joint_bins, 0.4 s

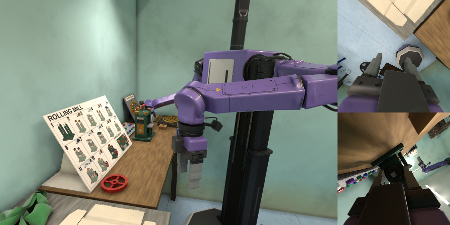R joints 154 131 13 86 97 93 -108, 381 -378 61, 31 88 -36, -82 44 38, 53. L joints 85 80 83 113 -66 -96 63, 438 370 155, 0 1 -100, 0 -100 -1, 65. Torso joints 818. Base. Camera 649 790 452, -32 -91 -25, -95 32 4

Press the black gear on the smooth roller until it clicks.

125 126 131 125 129 132 122 144 128 128 128 128 128 128 128 176 128 128 128 128
